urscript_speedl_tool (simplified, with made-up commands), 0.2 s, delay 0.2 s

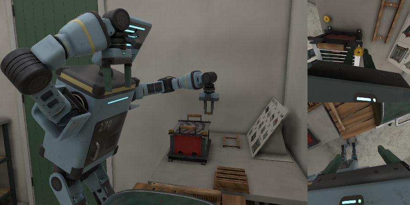R -118 90 823, 0 100 0, -41 0 -91, 110. L 325 328 1460, 0 100 1, 91 0 -40, 27. Base. Camera 532, 0 18 98, 100 2 0

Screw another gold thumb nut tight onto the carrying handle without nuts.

right: speedl(in_tool([0.000, 0.000, 0.000, 0.00, 0.00, 0.00]), a=5)
right: rq_move(0)
left: speedl(in_tool([0.000, 0.001, 0.057, 0.03, -0.04, 0.00]), a=5)
left: rq_move(254)
set_base([0.000, 0.000, 0.00])
